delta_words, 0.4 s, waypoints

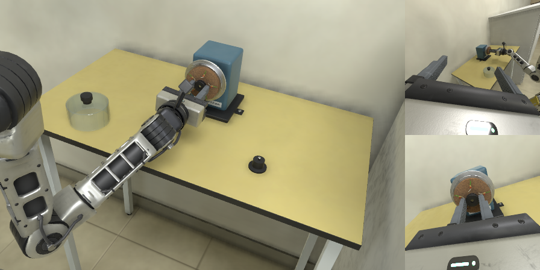R 22 472 794, 40 0 92, 91 9 -40, 28. L -645 216 756, 95 7 32, 26 43 -86, 110. Camera 1436, 4 61 79, 100 -7 0

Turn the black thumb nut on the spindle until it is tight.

R right 0 tipaway 1 tipleft 1 open 15 L right 0 tipaway 0
